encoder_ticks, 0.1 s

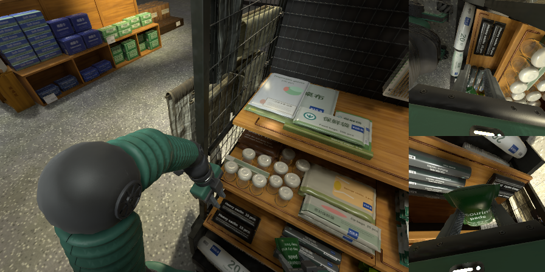R joints 67 83 62 145 31 -44 -115, 427 -98 590, 51 39 -77, -61 79 -2, 57. L joints 0 6 -14 133 33 39 52, 400 191 745, 19 -28 -94, 98 6 18, 30. Torso joints 394. Base. Head 34 45. Camera 99 44 1384, 58 40 -71, 56 -83 0
2813,2989,2755,3700,2406,1546,734,57,2044,2112,1886,3562,2425,2491,2645,30,394,0,0,2048,2438,2558

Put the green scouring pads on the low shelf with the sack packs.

2724,3135,2747,3674,2307,1341,842,56,2044,2112,1885,3562,2425,2491,2645,30,394,0,0,2048,2438,2558
